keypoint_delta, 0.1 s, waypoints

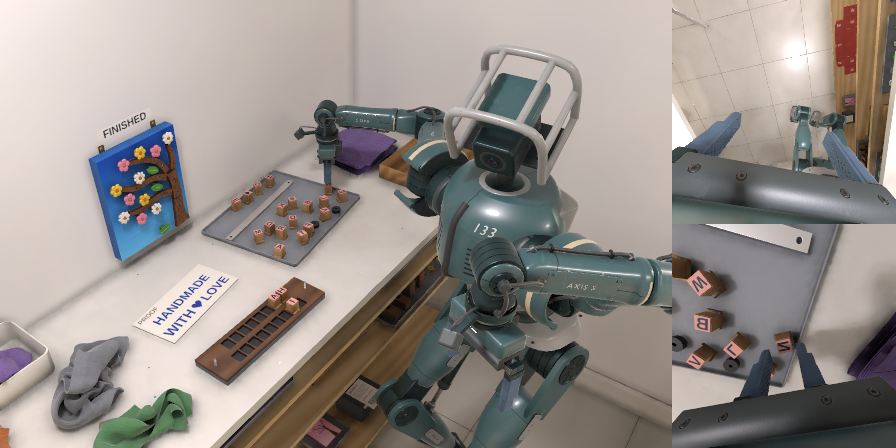R -40 1059 1710, 0 100 0, 2 0 100, 33. L 202 763 664, 0 100 0, -48 0 88, 110. Base. Camera 1927, -1 59 81, 100 1 0

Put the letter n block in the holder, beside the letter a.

R500504500500500500500500500 L500499500 B500500500
